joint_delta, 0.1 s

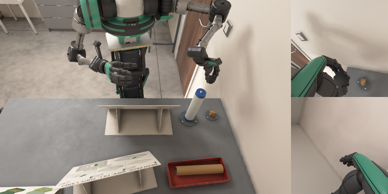R joints -3 26 -9 131 -123 12 -131, 449 -78 489, 36 93 11, 84 -38 39, 96, tips 15 -12 123, 21 106 124, 4 106 125, -13 107 122, -28 104 102. L joints 95 58 -102 109 64 -115 167, 440 356 324, 27 16 -95, 43 -90 -3, 37, tips 15 -21 124, 25 -73 125, 7 -74 125, -10 -42 56, -22 -42 51. Torso joints 454. Base. Camera 954 -177 987, -57 19 -80, 26 96 4

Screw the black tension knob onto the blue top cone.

R500500500500503500497500 L599366420318721494533486t505456481i496524493m499524491r500500500l500500500 B500500500
